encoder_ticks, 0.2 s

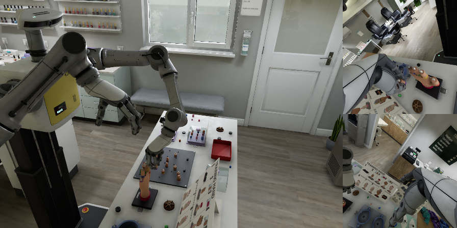R joints 69 75 -25 117 -100 102 -128, 514 -260 573, 0 0 -100, 100 0 0, 104, tips 9 -10 133, 25 112 135, 7 113 135, -11 113 131. L joints 93 33 -120 82 -17 41 71, 551 -30 227, 3 -5 -100, 57 82 -2, 8, tips 16 -37 134, 26 -60 135, 7 -62 136, -11 -46 61. Torso joints 886. Base. Camera 811 -812 951, -20 85 -49, 97 24 1
2837,2901,1767,3383,911,3208,597,104,9,-10,133,25,112,135,7,113,135,-11,113,131,3104,2420,685,2982,1860,2520,2851,8,16,-37,134,26,-60,135,7,-62,136,-11,-46,61,886,0,0,2048

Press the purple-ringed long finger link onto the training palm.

2837,2901,1767,3383,911,3208,597,104,9,-10,133,25,112,135,7,113,135,-11,113,131,3118,2364,694,2965,1817,2607,2768,0,13,-44,132,25,-58,135,6,-58,134,-11,-46,61,886,0,0,2048
